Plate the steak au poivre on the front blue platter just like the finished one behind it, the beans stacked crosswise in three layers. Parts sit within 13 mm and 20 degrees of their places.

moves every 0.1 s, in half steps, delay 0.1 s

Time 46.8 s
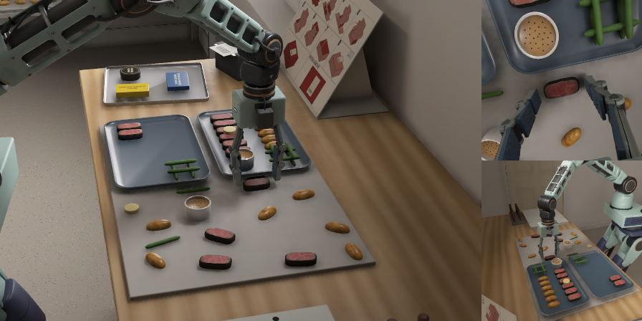C530 R509714602500600500596500528072e457596551

R498512501
hold
hold
R500500500500500500482
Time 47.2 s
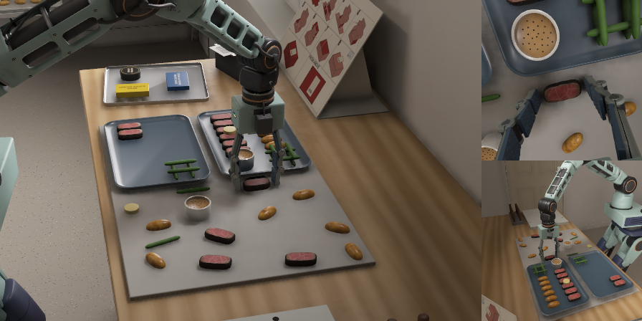C530 R509716602500600500596500528072e457597551

hold
hold
hold
hold
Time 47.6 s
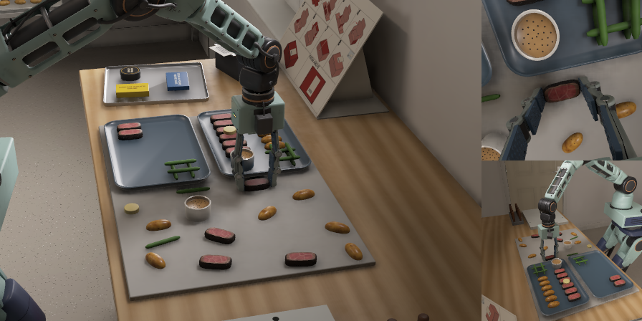C530 R509716602500600500596500528056e457597551

hold
R500476500
R497454502
R482440512
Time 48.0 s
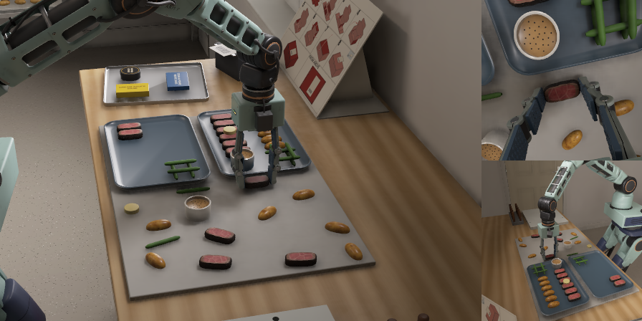C530 R508711602500600500596500528055e456594550

R460442524
R436460541500502500500
R416486552
R407498559
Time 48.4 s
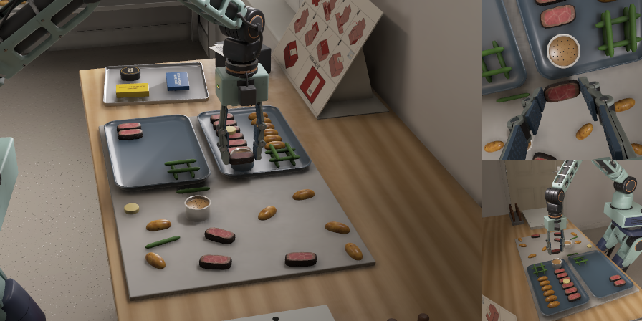C530 R493702612500600500596500527055e449585553

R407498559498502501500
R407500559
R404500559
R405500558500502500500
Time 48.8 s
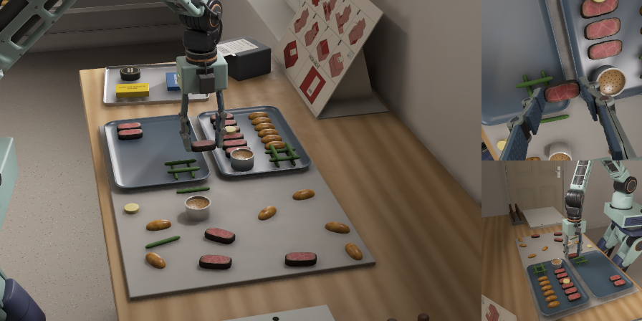C530 R473702625500600500597500526055e441581562

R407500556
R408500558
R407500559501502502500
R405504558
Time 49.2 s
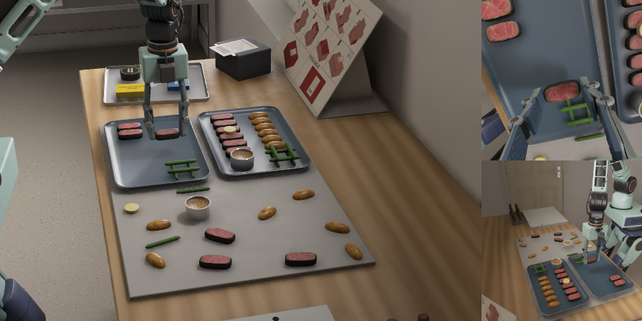C530 R452703637500600500597500524056e433579571

R411510556
R428524545e486516540
R453532530
R477522516501502502500
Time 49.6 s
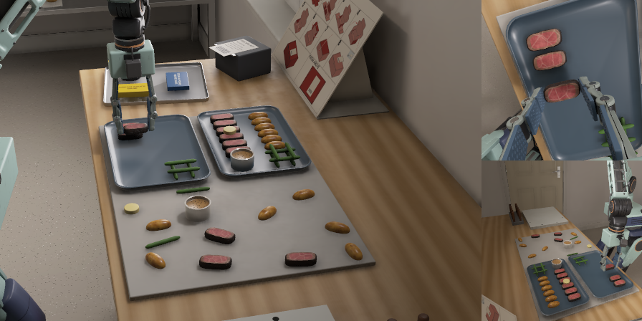C530 R439707646501600500597500524055e429581579

R491508505
hold
hold
R502514499
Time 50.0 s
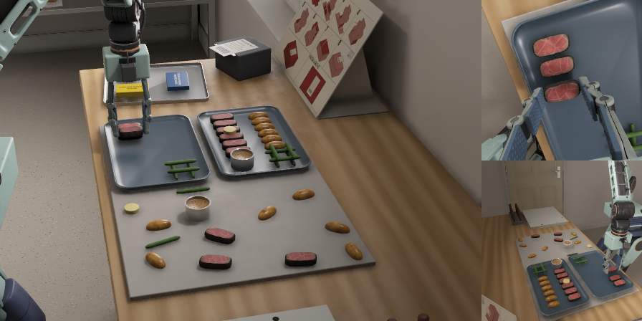C530 R438708646500600500597500524055e429582580

R502526499
R502528499
R502522499
R502514499
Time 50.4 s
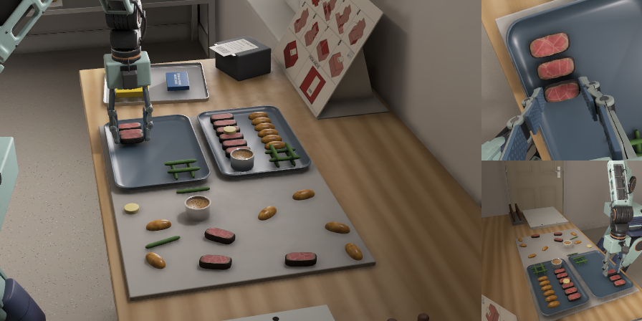C530 R438713646500600500597500523055e430585582

R500508500500498500511
hold
hold
hold
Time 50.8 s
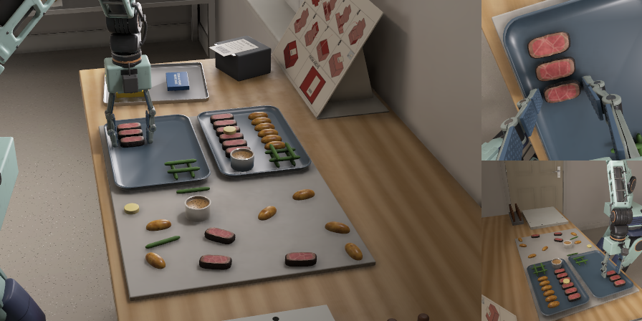C530 R438714646500600500597500524066e430585582

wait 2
R502476499
R508454491500502500500
R530454463
R553468435500504500506
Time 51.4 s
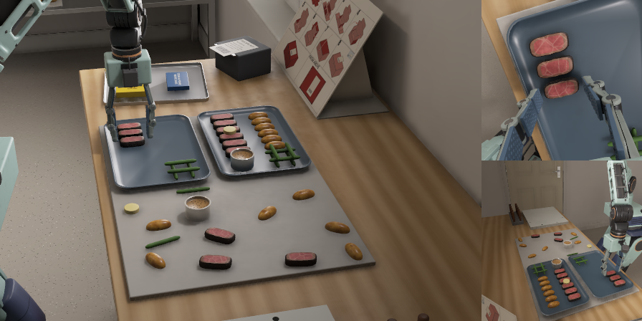C530 R440708644500600500597500524066e430580577

R567484421500504500500
R572492414500504500500
R572498414
R574500413500504500500
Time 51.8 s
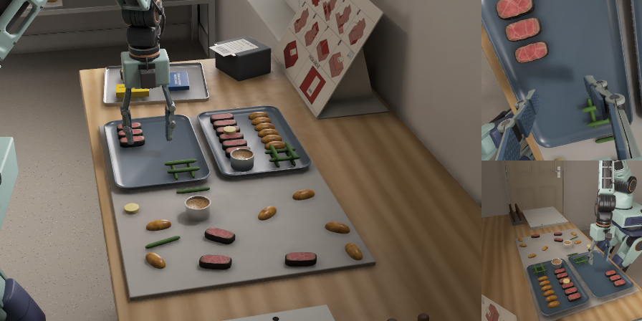C530 R454705627500600501598500521072e434575564

R572500414500504500500
R571500413497504500500
R572500414497504500500
R574500413500504500500
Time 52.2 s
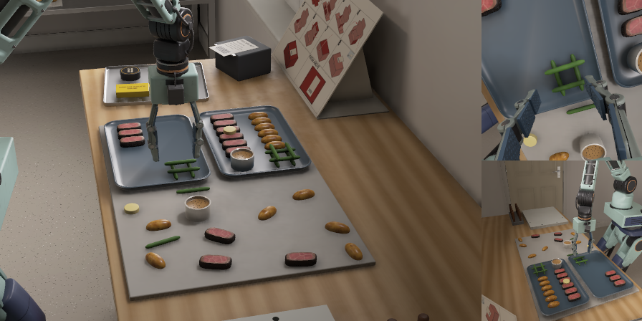C530 R472705606500600500598500518072e438574552

R576500409500504500500
R573500411499504498500
R571502415499504498500
R573502411499504498500
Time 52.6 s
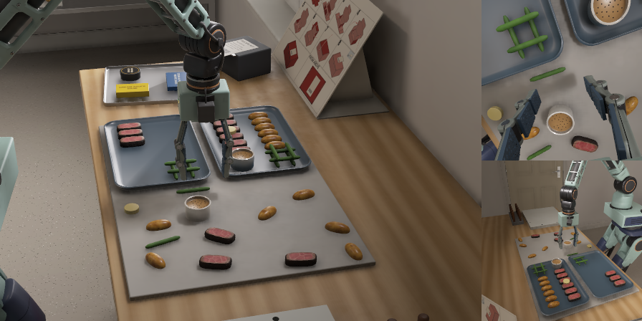C530 R486705589500600500599500515072e443575541

R574500410500504500500
R574500413500504500500
R574500413499504498500
R572500414499504498500
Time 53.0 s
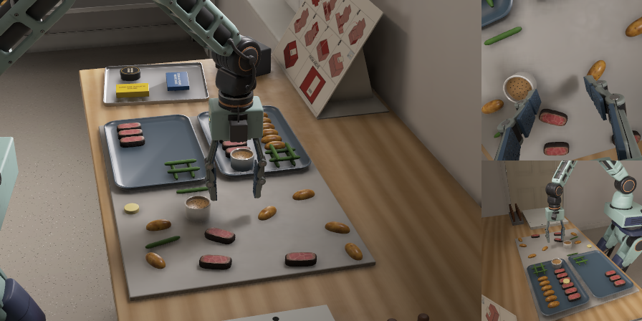C530 R504705567500600500599500512072e447579530

R571500413
R573502411500504500500
R572504414
R569510417499504498500
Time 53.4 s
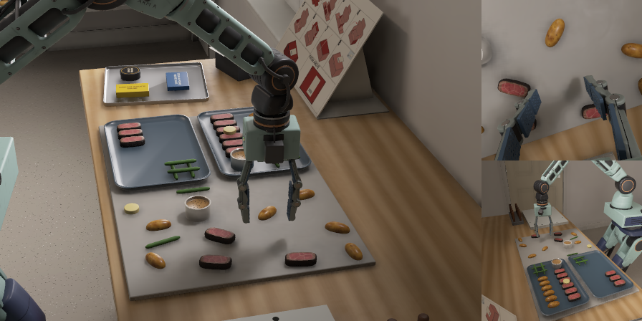C530 R519705548499600501600501510072e453586521

R556522432499504498500
R540532450
R520522477499502498500
R506508495
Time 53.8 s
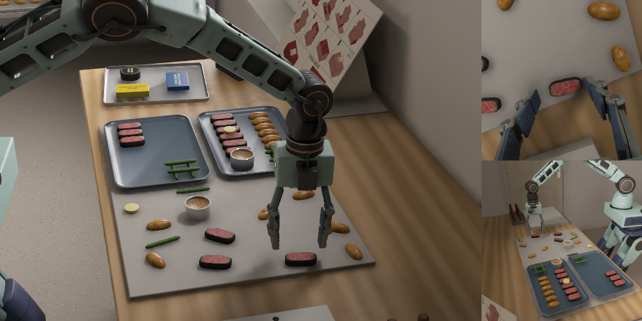C530 R528710537499600500600501508072e457594516

hold
hold
R498512501
R497522502
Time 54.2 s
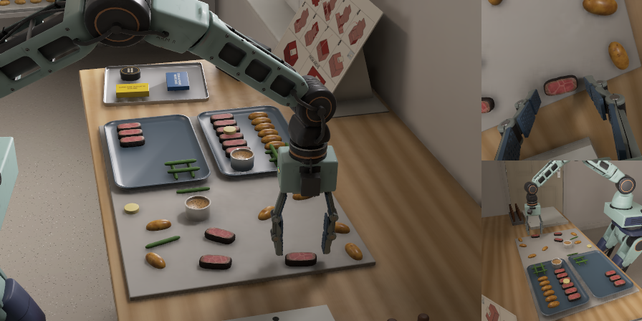C530 R528710537500600500600500507072e457594517

R497524502
R498518501
R500512500
R500508500
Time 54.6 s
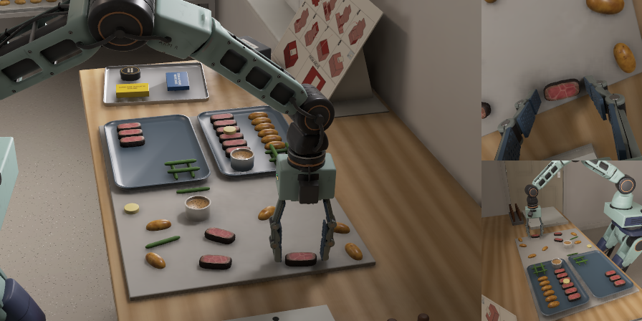C530 R528715537500600500600500507072e459596517

hold
hold
R500500500500502500482
hold
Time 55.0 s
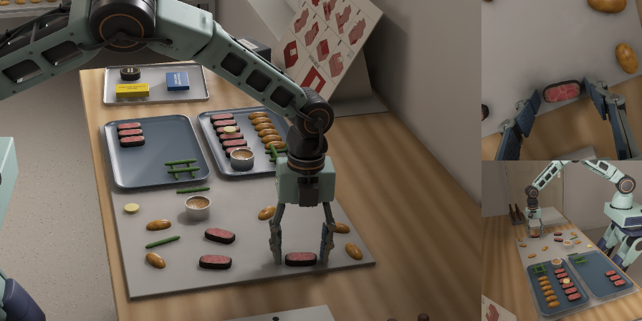C530 R528716537500600500600500507072e459596517

hold
hold
hold
hold
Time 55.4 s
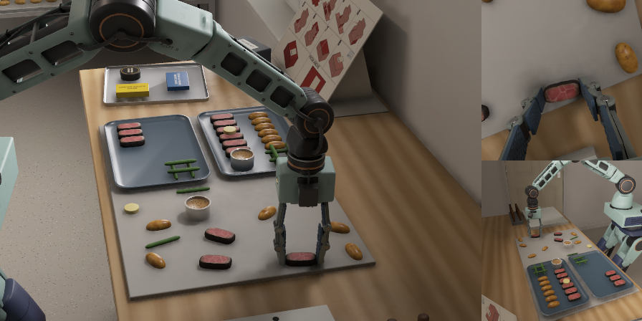C530 R528716537500600500600500506056e459596517

R498478501
R493456508500498500500
R477444529
R454452552500496500500
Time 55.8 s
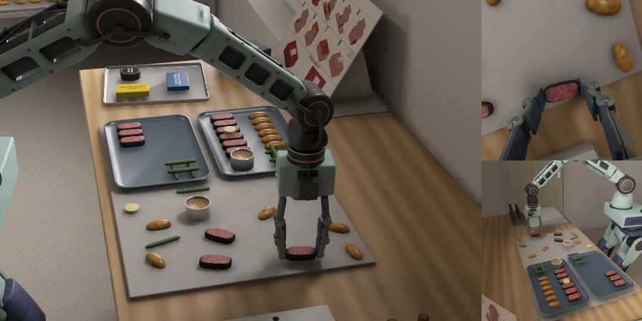C530 R527710539500600500600500507056e455591518

R438470570500496500500
R431486581500496500500
R430496582e477468532
R430498582501496502500
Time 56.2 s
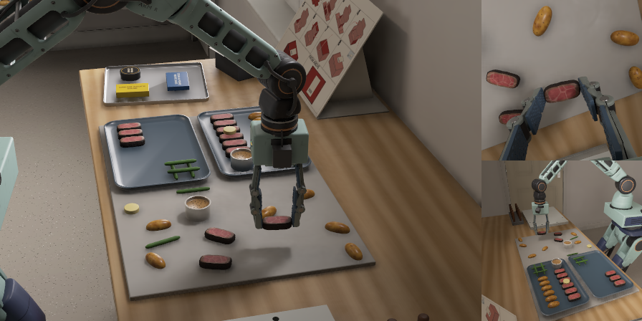C530 R513704554501600500599499510056e449581525

R428500580501496502500
R427500581501496502500
R428500583501496502500
R431498581500496500500
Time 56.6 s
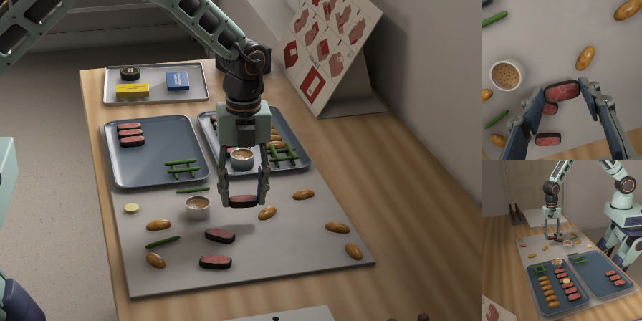C530 R498704572501600500599499513056e444576533

R427500581498496501500
R427500581500496503500
R427500581501496502500
R430500582
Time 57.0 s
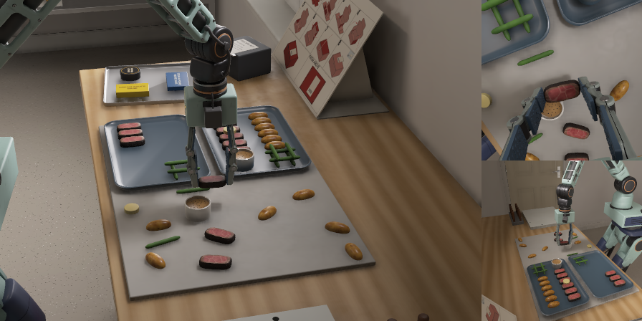C530 R482704590500600500599500516056e440573544

R428500583500496500500
R430500582501496502500
R428500580501496502500
R428500580501496502500
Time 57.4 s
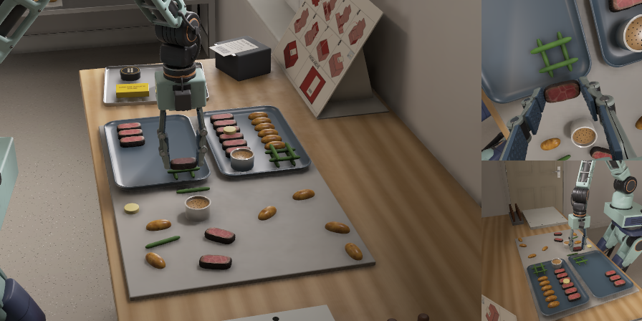C530 R465704610501600500598500519056e435572555

R427500581501496502500
R428500580500496500500
R428502583500496500500
R430506579501496502500
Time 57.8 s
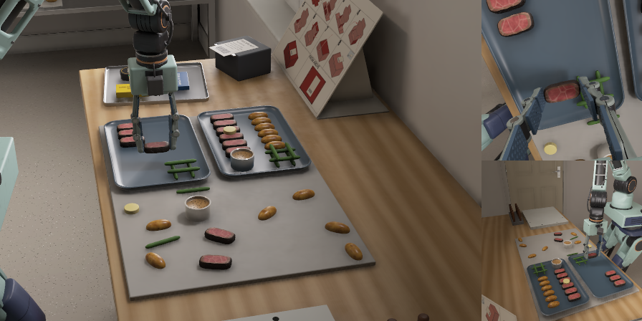C530 R451704625501600500598499521056e431574567

R444516565501496502500
R458524547
R479518525
hold
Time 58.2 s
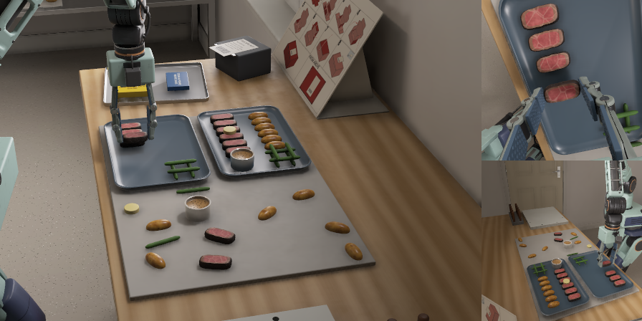C530 R440708638500600500597500523056e429578575

R502500499
hold
R500502500
R502512499500498500500
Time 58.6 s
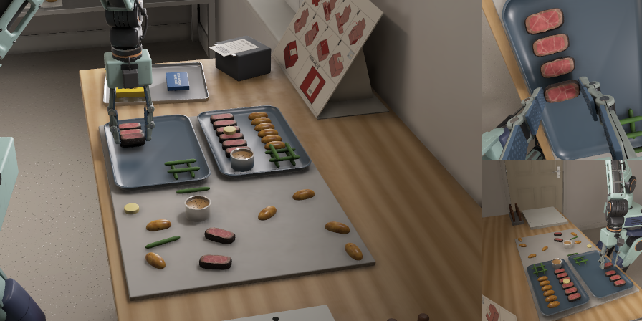C530 R440708638500600500597500523056e429578575

R503526498
R502528499
R500522500
R500514500
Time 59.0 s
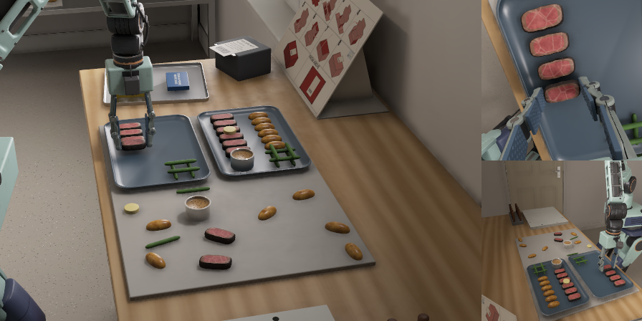C530 R440713638500600500597500524056e430581577

R500508500500500500510
hold
hold
hold
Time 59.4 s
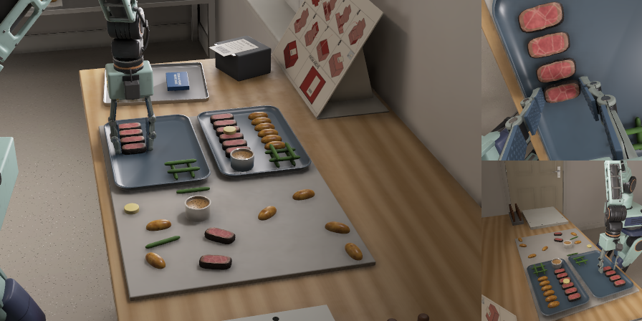C530 R440714638500600500597500524066e431582578

hold
hold
R500480500
R505460493500504500500
R521456468500510500500
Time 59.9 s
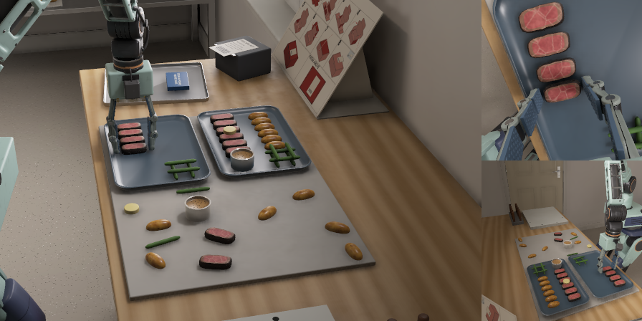C530 R441711638500600500597500524066e430579575

R537466440500514500506
R550478419500518500500
R554490414500520500500
R557498411500520500500
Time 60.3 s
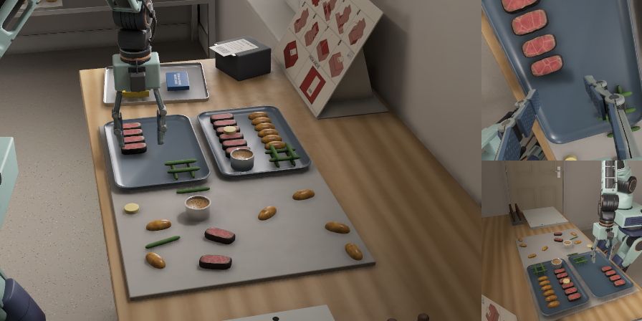C530 R449705624500600501599500513072e430572564

R556500409498520501500
R556500409498518501500
R556500409499518498500
R557500411499520498500
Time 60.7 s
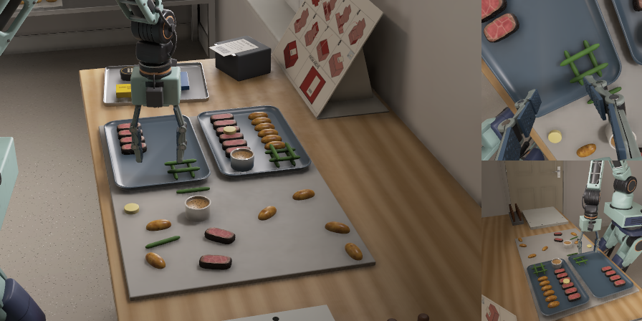C530 R461705604500600501600500498072e432569553

R554500411498520501500
R557500411500520500500
R557500408499520498500
R556500409499520498500
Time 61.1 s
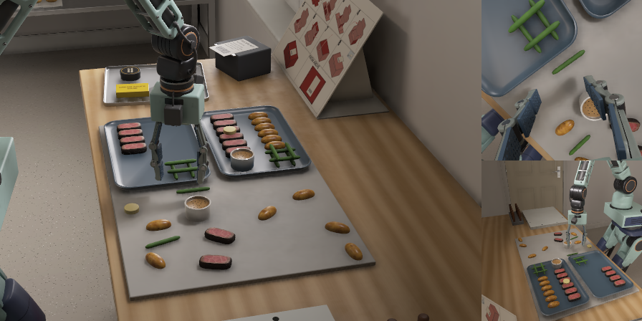C530 R473705585500600501599500483072e434568543

R557500411500518500500
R555502412500518500500
R555502412497520500500
R545502425497516500500
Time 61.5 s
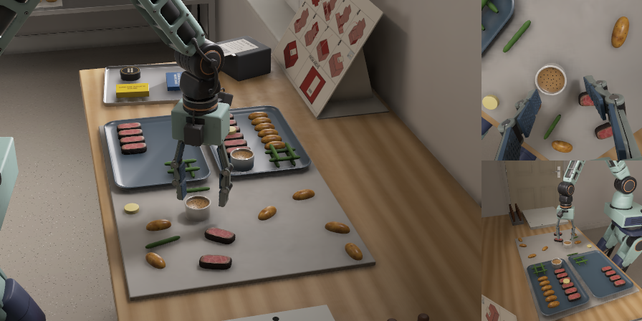C530 R485705565500600501595500469072e437569533

R535504441499512498500
R519504467
R507502492500502500500
R501500502
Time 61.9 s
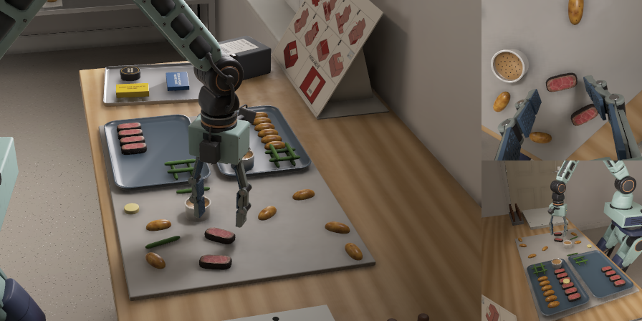C530 R491706555500600500593500462072e439571530

hold
R500504500
R496522501
R494540502500502500500
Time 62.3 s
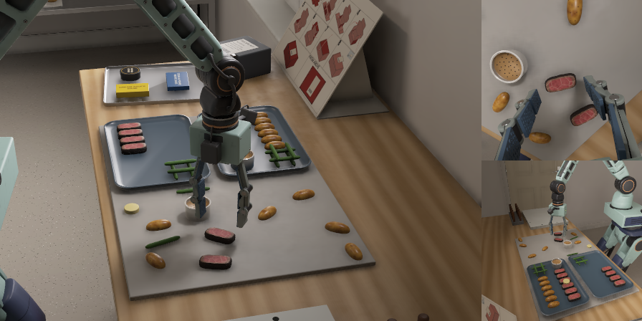C530 R491707555500600500593500462072e440572530

R496542501
R500534500
R500522500
R500512500499500498500
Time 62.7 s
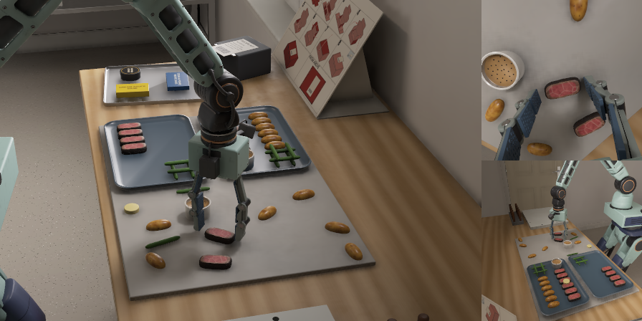C530 R490715556500600500592500461072e444575531

hold
hold
hold
R500500500500500500482
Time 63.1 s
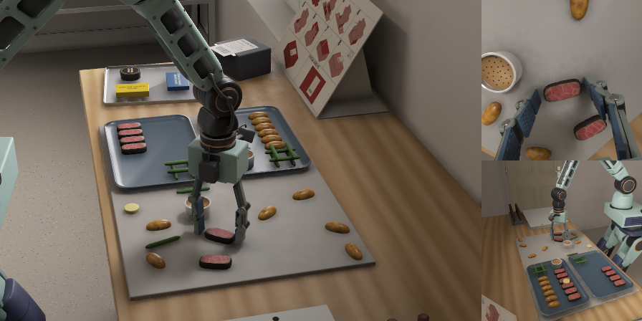C530 R490716555500600500592500461072e444575532

hold
hold
hold
hold
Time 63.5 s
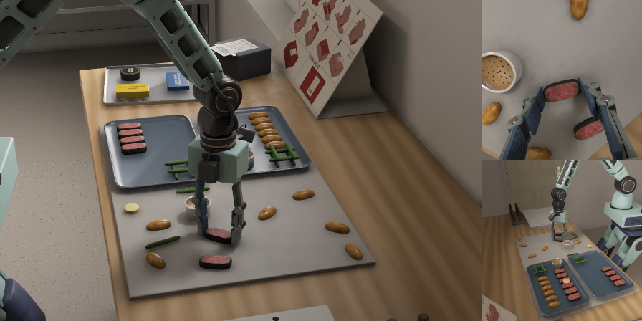C530 R490716555500600500592500461056e444575532

hold
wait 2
R501476502
R498452504500498500500
R483444524500494500500e467470493
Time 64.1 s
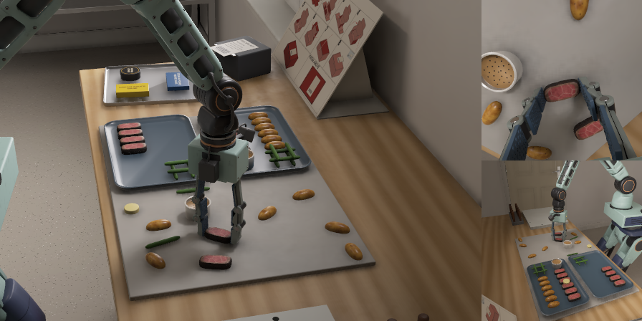C530 R490711556500600500592499462055e441573531

R466454550501488502500e467472506
R452472574500482500500e471478528
R442488590500478500500
R437498597500476500500
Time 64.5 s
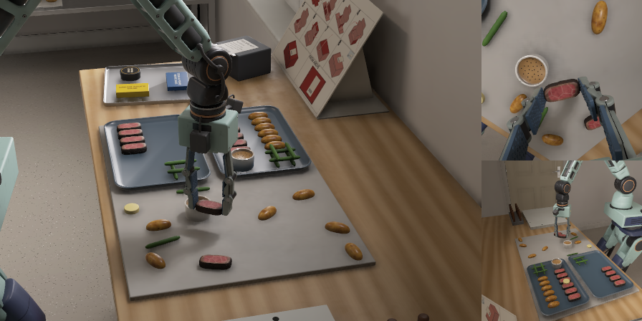C530 R482704568501600500596499471055e435568536

R437500594500476500500
R434500596501476502500
R437500597501476502500
R438500596501478502500
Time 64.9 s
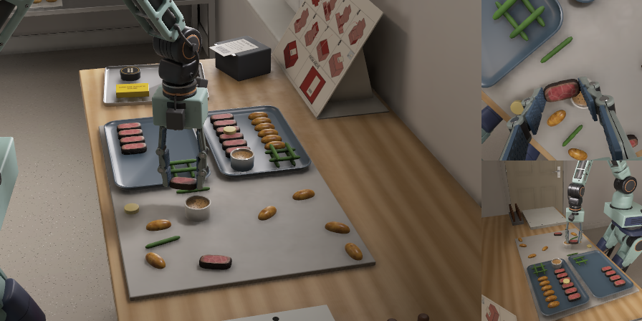C530 R469704588501600500599499489055e432567546

R437500597501478502500
R437500594500478500500
R437500594500476500500
R437502594501476502500
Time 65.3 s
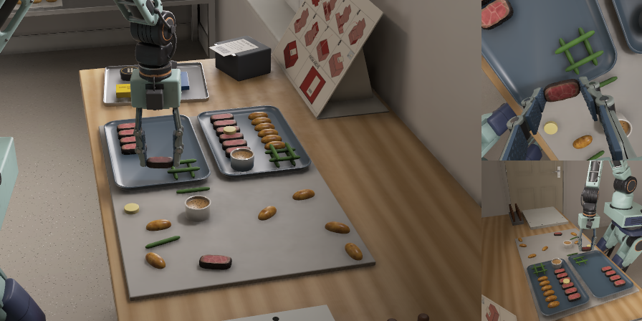C530 R455704609501600500600499506055e430569558

R439508590501478502500
R450518576500482500500
R461524557500484500500
R481518528503490500500
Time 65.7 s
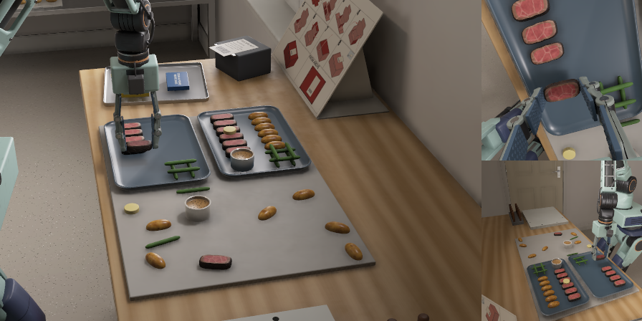C530 R443707627500600499598500521055e429575569

R495506509
hold
hold
R503512498
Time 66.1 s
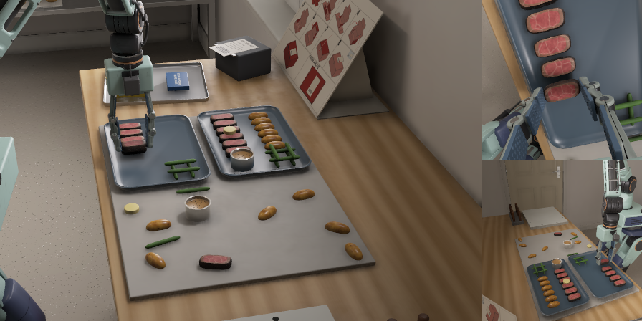C530 R442708629500600500597500524055e429575570

R506524498
R504528499
R502522499
R500514500
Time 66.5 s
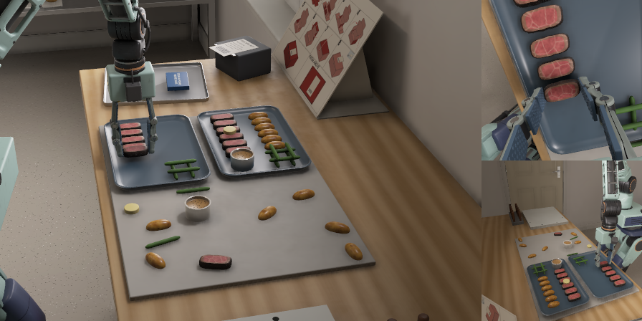C530 R442713629500600500597500524055e431578572

R500506500499500498511
R500502500
hold
hold
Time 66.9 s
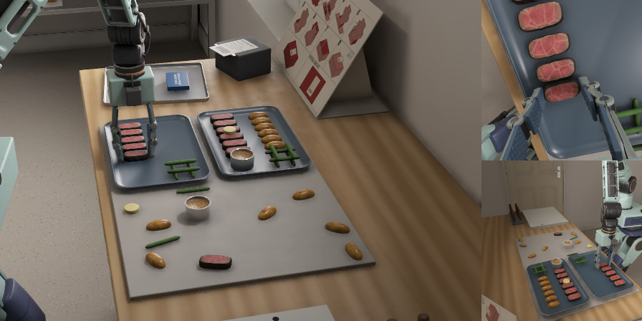C530 R442714629501600500597499524055e431578573

hold
hold
hold
hold
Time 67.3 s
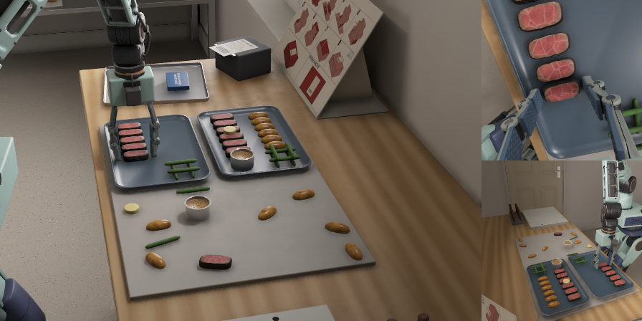C530 R442714629501600500597499524066e431578573

R502480499
R504460492500502500500
R517456466501504502500
R531466437501506502506
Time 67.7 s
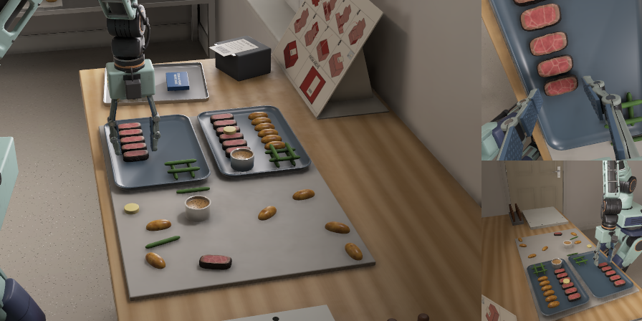C530 R444707626501600500597499523066e430574568

R543480417498508501500
R546490407498508501500
R546498407500510500500
R548500406500510500500
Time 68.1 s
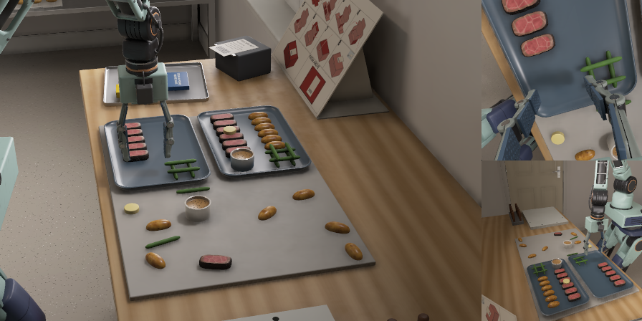C530 R455705604500600501599500516072e430568555

R546500407498508501500
R548500406497508500500
R546500407499508498500
R547500409500508500500
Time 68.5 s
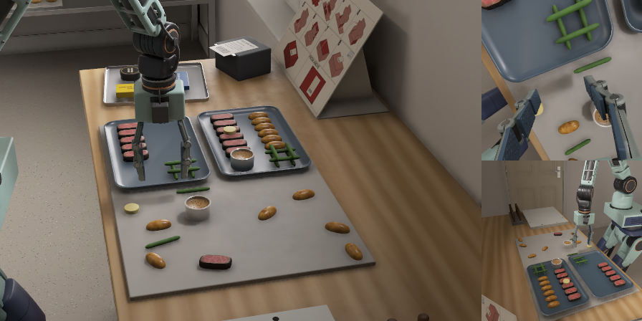C530 R465705584500600500600500510072e431566543

R549500404500508500500
R549502404499508498500
R546500407499508498500
R546500407497508500500
